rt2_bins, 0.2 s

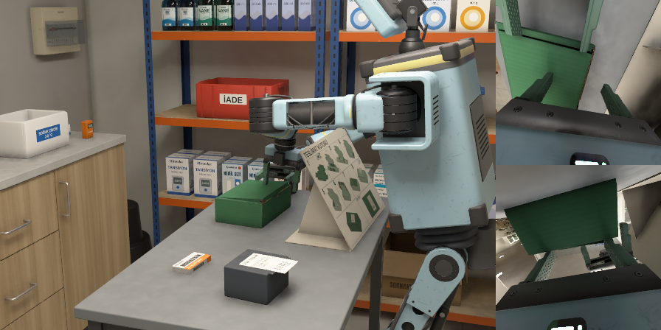R 499 -100 88, -2 100 -6, -100 -2 0, 92. L 441 -33 93, 11 -1 -99, -99 0 -11, 92. Base. Camera -324 1773 641, 43 -87 -24, -90 -44 -1

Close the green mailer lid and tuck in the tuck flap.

0 128 128 128 128 128 128 41 128 127 121 128 128 128 43 128 128 128
